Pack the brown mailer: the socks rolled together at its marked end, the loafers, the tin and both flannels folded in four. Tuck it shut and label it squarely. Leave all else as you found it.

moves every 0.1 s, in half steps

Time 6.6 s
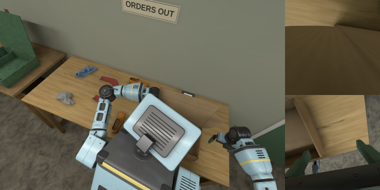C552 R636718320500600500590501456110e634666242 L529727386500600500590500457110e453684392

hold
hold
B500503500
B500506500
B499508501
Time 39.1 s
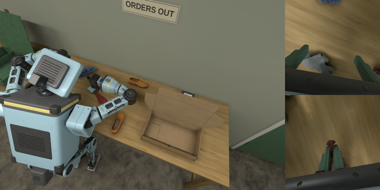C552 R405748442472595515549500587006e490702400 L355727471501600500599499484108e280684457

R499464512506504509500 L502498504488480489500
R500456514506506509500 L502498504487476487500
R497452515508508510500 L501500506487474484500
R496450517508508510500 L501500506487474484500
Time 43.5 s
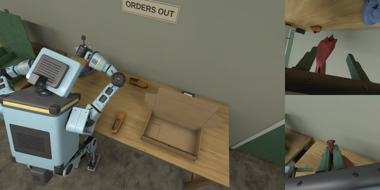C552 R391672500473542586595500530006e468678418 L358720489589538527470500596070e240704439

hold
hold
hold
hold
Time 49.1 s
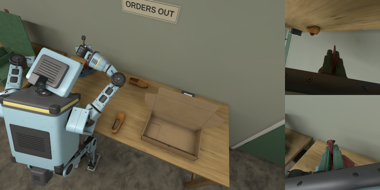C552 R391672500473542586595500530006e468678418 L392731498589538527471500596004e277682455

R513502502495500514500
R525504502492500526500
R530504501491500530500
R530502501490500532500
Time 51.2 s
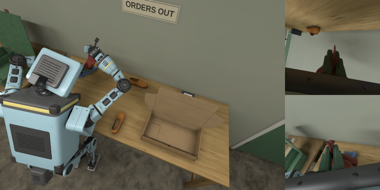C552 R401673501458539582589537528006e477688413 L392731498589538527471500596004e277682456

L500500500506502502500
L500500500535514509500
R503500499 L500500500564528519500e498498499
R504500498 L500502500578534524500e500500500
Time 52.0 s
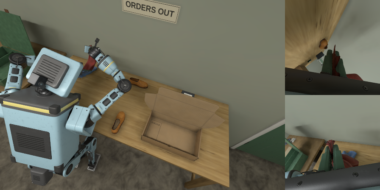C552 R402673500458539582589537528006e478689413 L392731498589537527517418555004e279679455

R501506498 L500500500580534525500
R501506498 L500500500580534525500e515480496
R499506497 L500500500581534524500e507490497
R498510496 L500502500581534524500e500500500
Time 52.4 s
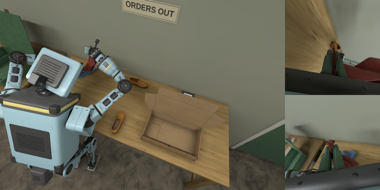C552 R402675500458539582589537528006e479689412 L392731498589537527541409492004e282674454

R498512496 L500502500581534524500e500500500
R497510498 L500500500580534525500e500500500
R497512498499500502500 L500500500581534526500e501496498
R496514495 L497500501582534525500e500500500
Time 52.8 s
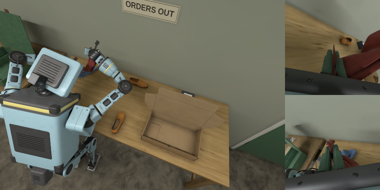C552 R401677499458539582588537528006e479691412 L392731498588538528547436439004e283673454

R496516495 L500500500582536525500e500500500
R495514497 L500500500581534524500e502502501
R495514497 L500500500575532522500e503498499
L500502500548520515500
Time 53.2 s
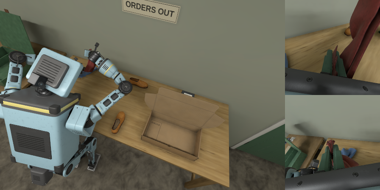C552 R400681498458539582588538528006e480693412 L392731498589537527531497405004e283673454

hold
L500500500
hold
R498500499
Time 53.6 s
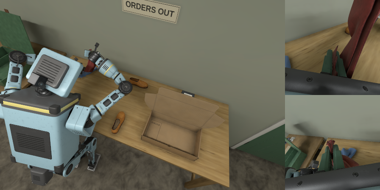C552 R400681498458539582588538528006e480693412 L392731498588538528530500405004e284672453

hold
L500500500506504502500e493508503
R497504498 L500500500537516510500e489510502
R494510498 L499500502566528521500e493510503
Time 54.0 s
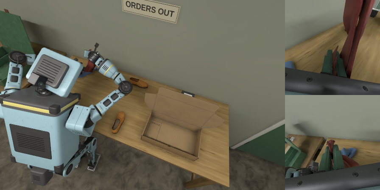C552 R400682498458539582588538528006e480693412 L392731498588538527522519404004e283673454

R492512497 L500502500578532524500e500500500
R491510496 L500500500581534524500e498498499
R491510496 L500500500581536524500e502502501
R492510497 L500500500582534525500e501496498
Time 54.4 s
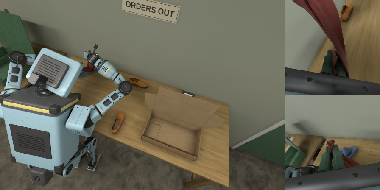C552 R398684497458539582588538528006e480694412 L392731498589537527491572431004e282674454

R492510497 L500500500582534525500e500500500
R492510494 L500500500582536525500e500500500
R492510494 L500502500582536525500e500500500
R492512497 L500502500582534525500e500500500
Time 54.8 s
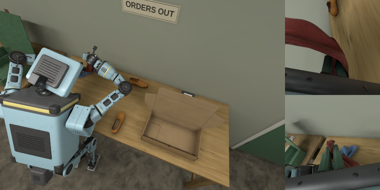C552 R396687496458539582588538528006e479695413 L392731498589537527464593491004e282674454

R494512498 L500502500581534526500e498498499
R494512498 L500500500580534525500e498498499
R495512497 L500500500581534524500e500500500
R495512497 L499502502582534525500e500500500
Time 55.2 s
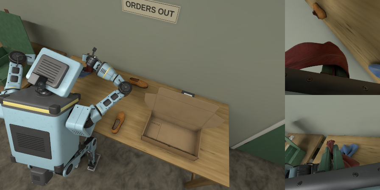C552 R394690496458539582588538528006e479696413 L392731498588537528453570554004e282674454

R497514498 L500502500582536525500e503498499
R494512498 L500500500576534523500
R497508498 L500502500546520514500
Re502494497 L500500500517506504500
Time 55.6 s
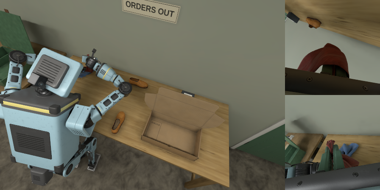C552 R393693495458539582588538528006e479698413 L392731498589537528460532586004e284671453

hold
hold
hold
hold
hold
R500498500
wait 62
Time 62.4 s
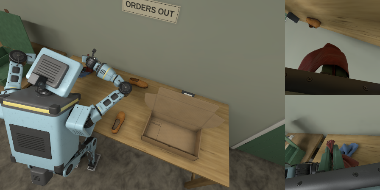C552 R393692495458539582588538528006e479697413 L392731498589537528460532586004e285671453

R499500502495500497500 L501500496504504501500
R495500504489500495500 L502500489510510500500e491512503
R491502506484502492500 L505500486517514500500e484522506
R490506508479502488500 L507500483520516499500e480530508
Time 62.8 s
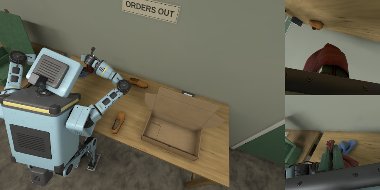C552 R392693496460549578591535524006e477694415 L393730495591535524466524591004e283673454

R491508506476500489500 L506498480520516499500e480532508
R491508506478500490500 L506498480520516499500e484526506
R494508505478500490500 L506498480523516499500e487524505
R495510504476502489500 L506498480524518497500e489522505
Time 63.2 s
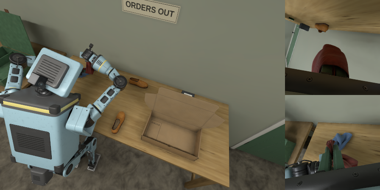C552 R390695498465565568593531518006e470688420 L395730491593531518478509597004e279679455

R495514504476502489500 L506498480522516496500e494522505
R497514505477502491500 L506500480521516497500e494524505
R498514503477502491500 L506498480521516497500e492522504
R498516503475502490500 L506498480521516497500e492524504
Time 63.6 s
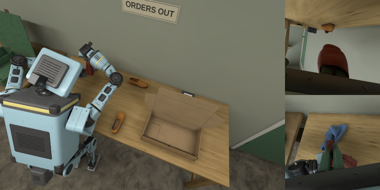C552 R389698498470577557595527513006e463684423 L396730487595527512488496599004e278683456

R499516502475504490500 L506496480521516495500e492526504
R502518501476504493500 L506500480521514495500
R503518499476504493500 L506498480522514496500
R503518499476504493500 L506498480522514496500e493522503
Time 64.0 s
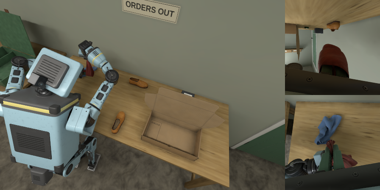C552 R390703499477589539597522505006e455682427 L398729482597522505500478598004e277688457

R504518498476504493500 L506496480522514493500e492532504
R504520498474504492500 L506498480522514493500e493526503
R505520496473506494500 L506498480522514493500e496524502
R505522493475506495500 L506498480519514494500e496526502
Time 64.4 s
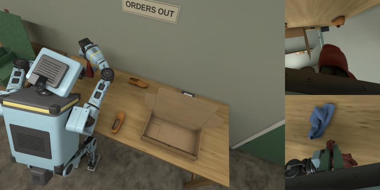C552 R390707498483596523598518498006e447681430 L399728478598518499508464593004e275693457

R507520493477504494500 L505498482519512494500e496530502
R507516493479504495500 L504498483518510495500e494528501
R506512495484504499500 L503498488513508495500e497516501
R502510497488502499500 L504500491509506497500e502512501
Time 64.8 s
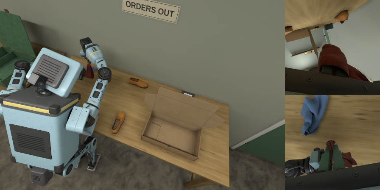C552 R392711496486599508599515493006e442682432 L400728475599514492514452587004e275699458

R501506498494502498500 Le502510501
R500502500
hold
L500498500501500498500
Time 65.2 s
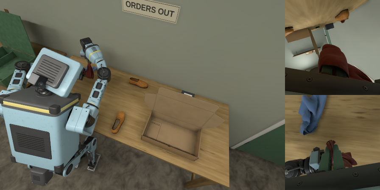C552 R392711496486599506599514492006e441682432 L400728474599514492514451586004e275700458

L500500500
hold
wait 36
L500500500502500501500
R501500498 L498498499509502501500
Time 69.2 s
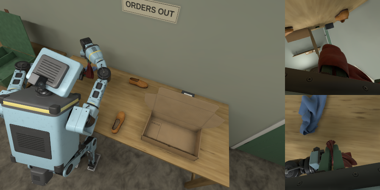C552 R392711496486599506599514492006e441682432 L400728474599514492514451586004e275700458

R501498498501500503500 L499498497516502501500
R501498498499500504500 L500498500523504501500
R501498496499500504500 L500496500529504503500
R501498496501500506500 L500496500531504504500e498494499
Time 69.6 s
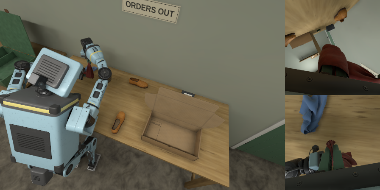C552 R392711495484598506598517492006e442683432 L400727474598517492517437576004e275698458

R501498496501500506500 L500494500532506503500
R501498496501500506500 L500494500532506503500
R501498496499500504500 L500494500532506503500e500500500
R501498496499500504500 L500494500530506501500
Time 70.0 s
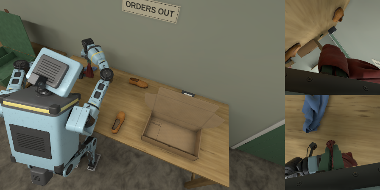C552 R392711495480598507598521493006e445683431 L400726474598521492521423561004e274697458

R501498496501498506500 L500496500530506501500
R499498494501498506500 L500494500532506503500
R499498494499500504500 L500494500532506503500e498494499
R498498496499500504500 L500494500530506501500
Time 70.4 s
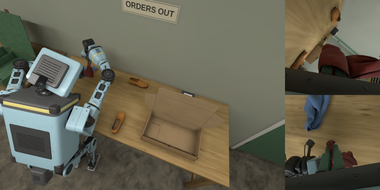C552 R392710493476597507597525494006e448684431 L400725474597524493525410537004e274696457

R498498496499498504500 L500494500530506501500
R498498496 L500494500530506501500e498498499
R499498494501498503500 L500494500530506501500
R498498496501498503500 L499496502530506501500
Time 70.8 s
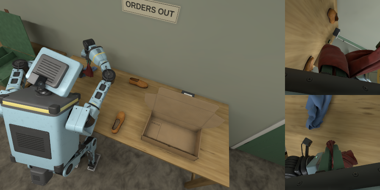C552 R391710492473596507596527495006e449685430 L400723475596527495527405514004e274695457

R498498496499498502500 L500496500530506501500e496504499
R498496496499498502500 L500494500530506501500
R496496495501498503500 L499492502529506500500
R497494493502498501500 L500490500532506500500
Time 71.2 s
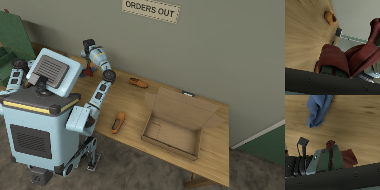C552 R391710492472596506596528497006e449686430 L400722475596529497528404494004e274695457

R497498493500496500500e504500498 L500496500532506500500e496504499
R496498495e501496498 L500496500530506499500
R495498497500498500500e501494498 L499494502530506499500e493508500
R496498495500496500500 L500494500530506501500
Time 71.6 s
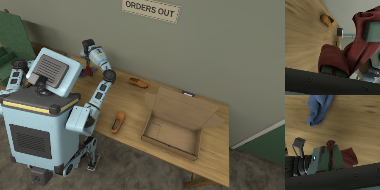C552 R390709490472596505596529499006e450685430 L400721475596529499527409468004e273696457

R497494493500496500500 L500492500532504500500e500504500
R497496493500496500500 L500494500530504499500e496510499
R496496495498496499500 L499494502530506499500
R496496495499496497500 L502492501530506499500
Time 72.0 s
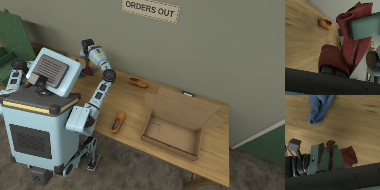C552 R389708489472596504596528503006e449684430 L400719475596528502525419447004e272697457

R496498495 L500494500530504499500e500502500
R496496495501496498500 L500492500532504500500
R496496495499496497500 L500492500532504500500e498496499
R496496495499496497500 L500492500532504500500e498492499
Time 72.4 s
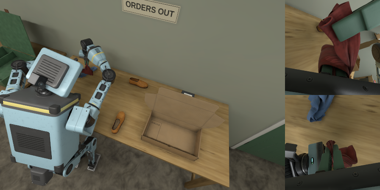C552 R389707487474596504596526505006e449683430 L400717475596527506523434429004e272697457

R497496493501494498500 L500494500530502499500
R497496493501494498500 L502494501530502499500
R497494493499496497500e497496498 L503492499532504500500e512440493
R495496494499496497500e494494501 L501496498529504500500e523410484
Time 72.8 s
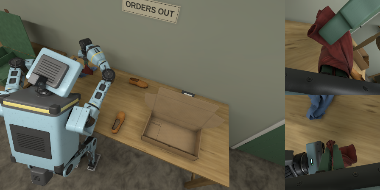C552 R388707486475597503597525509006e448683430 L400716475597525509521449416004e273688456

R496496495499496497500 L499494502526502501500
R498498496501496498500 L498496503522500500500
R498498499501496498500 L499496504514500500500
L501498503507500500500
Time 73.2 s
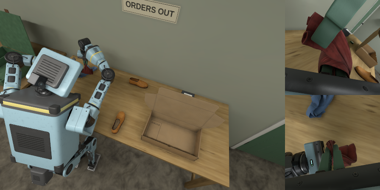C552 R387706485477597502597523512006e448682430 L400715475597523512519465409004e277675453

hold
hold
hold
hold
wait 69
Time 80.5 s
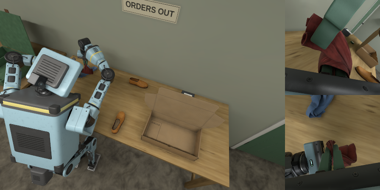C552 R387706485477597502597523512006e447682430 L400715476597522512519466408004e277674453

R506510502
R513522502
R515526503
R512524503
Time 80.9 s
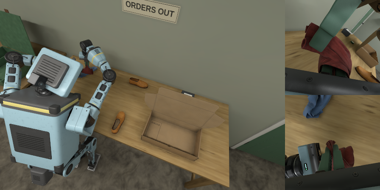C552 R390710485477597502597523513006e450685430 L400715476597523512519466408004e277674453

R508516503
hold
R502502501
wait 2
R500502500500500500518
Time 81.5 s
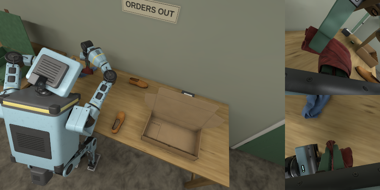C552 R390712485477597502597523513006e451686430 L400715476597523512519466408004e277674453

hold
hold
hold
R500500500
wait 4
R506476502
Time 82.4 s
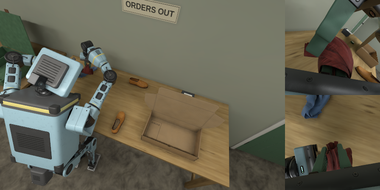C552 R391712485477597502597523513024e451686430 L400715476597522512519466408004e277674453

R514452505
R515444506
R515450506
R511468502
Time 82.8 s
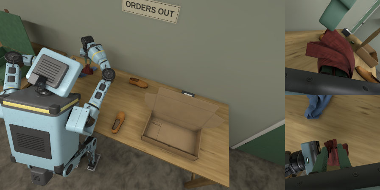C552 R394701487477597502597523512024e448680429 L400715476597522512520466408004e277674453

hold
hold
hold
hold
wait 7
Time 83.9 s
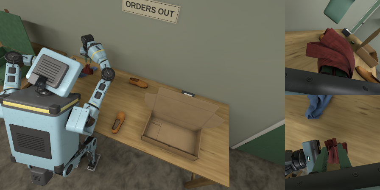C552 R394700487477597502597523512024e448680429 L400715476597522512520466408004e277674453

R500500500500508500540 L500502500497500501500
R500500500497516501540 L500502500496498499500
R503502499496524499540e506494495 L500502500492498497500
R503502499494530501531 L500504500489498498500e499506502
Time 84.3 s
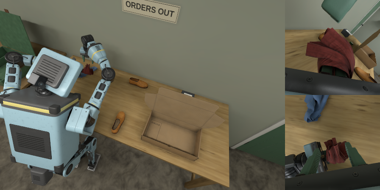C552 R395700487477597503597523498066e449679429 L400715476597522512520461410004e277675453

R501502498496532502500 L499504502488498499500
R501502498496532502500 L500502500488498499500
R504502498494532501500 L500504500488496497500
R504502498494532501500 L500504500488498497500
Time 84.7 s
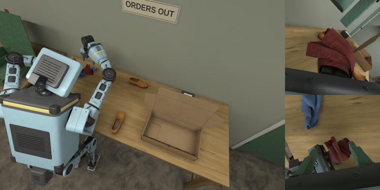C552 R395700486477597505593523473076e451679428 L400716476597522512521453414004e277676453

R501502498494532501500 L500504500488498499500
R501502498493532503500 L499504502488496499500
R501502498493532503500 L501504498489498498500
R504502498496532502500 L501504498489498498500
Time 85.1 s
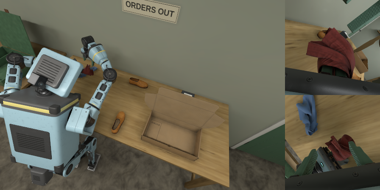C552 R395701486477597506583523450076e452679427 L400717476597522512522445419004e276678454

R503504499496532502500e508490496 L499504502487498498500
R501502498494532501500 L500504500487498498500
R501500498494532501500 L500504500489498498500
R502502497494530501500 L501502498489498498500
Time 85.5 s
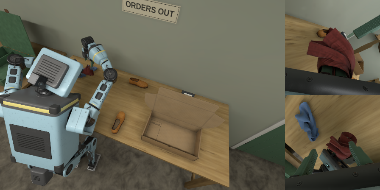C552 R396701485478597508568521430076e454678426 L400718476597521511522438425004e275681455

R504502498494530501500 L500504500487496498500
R503502499494532501500 L500504500487496498500
R503502499494532501500 L500504500489498498500
R502502497496532502500 L500506500489498498500
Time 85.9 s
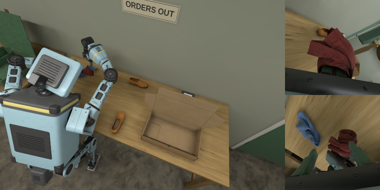C552 R396702485479597509549519415076e454678426 L400719476597521512523431432004e275682455

R502502497496532502500 L500504500487498498500
R504502498494532501500 L500502500487498498500
R503502499494532501500 L499504502488498497500
R501502498494532501500 L500504500489498498500
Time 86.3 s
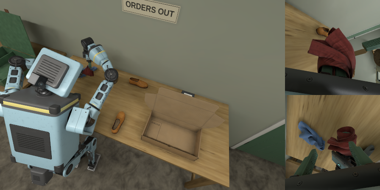C552 R397702485481598511526515405076e456677425 L400720476597520511523424439004e274686456

R501502498494532501500 L500504500488496499500
R502502497494532501500e503492495 L501504498487496498500
R504502498496532502500 L500504500487498498500
R503502499496532502500 L500504500488498497500
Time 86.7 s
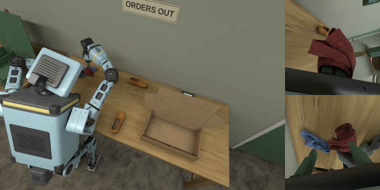C552 R398703484482598512501512401076e456676424 L400720476597520512523418447004e274687456

R503504499493532503500 L500506500489498498500
R502502497493530503500 L500504500488498499500
R502502497494530501500 L500504500487498498500
R502502497494532501500 L500504500488498497500
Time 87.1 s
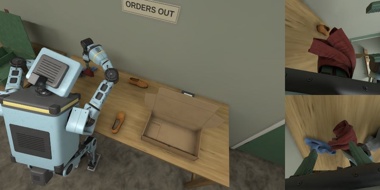C552 R398703484484598511477507403076e457676424 L400722476597519511522413455004e274689456

R502502497494532501500e502490494 L500504500489496498500
R504502498494532501500 L500502500487496498500
R504500498496532502500 L501502498487498498500
R503502499496530502500 L499504502488498499500
